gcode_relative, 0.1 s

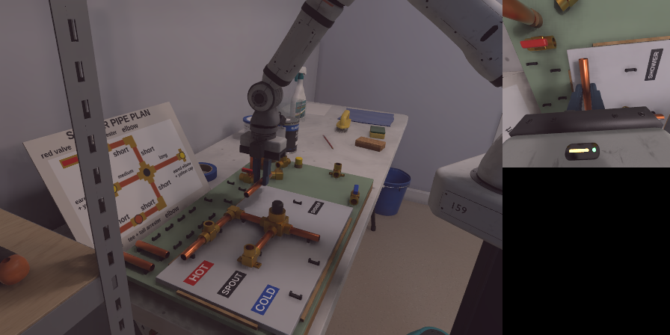R 364 -448 104, 0 0 -100, -52 85 0, 15. Base. Camera 832 246 509, -49 -77 -40, -85 52 3

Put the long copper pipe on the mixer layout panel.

G91 G1 X-11.7 Y19.5 Z3.4 A0.0 B0.0 C0.0 S0.3
